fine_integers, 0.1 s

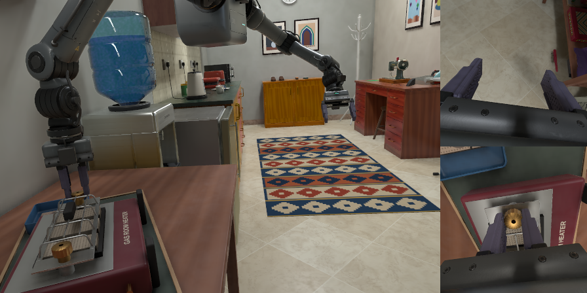R -142 -651 122, 0 0 -100, 78 63 0, 27. L 443 139 140, 14 -73 -67, -99 -17 -3, 94. Base. Camera 403 -1167 378, -33 91 -25, 94 32 -8
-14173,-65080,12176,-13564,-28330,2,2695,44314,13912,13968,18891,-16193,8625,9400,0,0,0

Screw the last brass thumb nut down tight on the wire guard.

-14164,-65082,12187,-14301,-27965,1,1946,44314,13910,13964,18890,-16193,8625,9400,5,3,0
